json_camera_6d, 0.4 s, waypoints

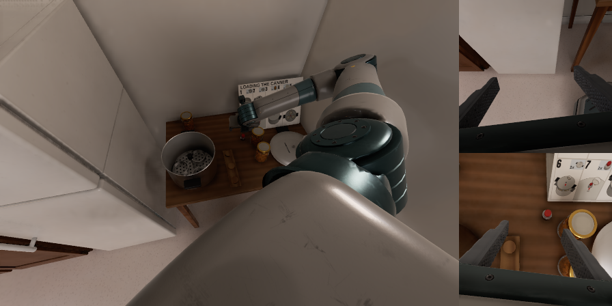R 57 -130 891, -5 6 100, 100 -5 5, 90. L -452 522 510, -24 -10 97, 94 -29 20, 128. Base. Head -44 56. Camera 1636, 0 -56 -83
{"right": {"position": [0.057, -0.130, 0.891], "rotation": [-0.052, -0.997, 0.059, 0.997, -0.049, 0.054], "gripper": 0.090}, "left": {"position": [-0.452, 0.522, 0.510], "rotation": [-0.261, -0.952, -0.161, 0.936, -0.290, 0.201], "gripper": 0.128}, "base": [0.000, 0.000, 0.000], "head": [-0.775, 0.974]}

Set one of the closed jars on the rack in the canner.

{"right": {"position": [0.159, -0.149, 0.945], "rotation": [0.240, -0.971, -0.003, 0.957, 0.237, -0.165], "gripper": 0.090}, "left": {"position": [-0.452, 0.522, 0.510], "rotation": [-0.261, -0.952, -0.161, 0.936, -0.290, 0.201], "gripper": 0.128}, "base": [0.000, 0.000, 0.000], "head": [-0.774, 0.974]}
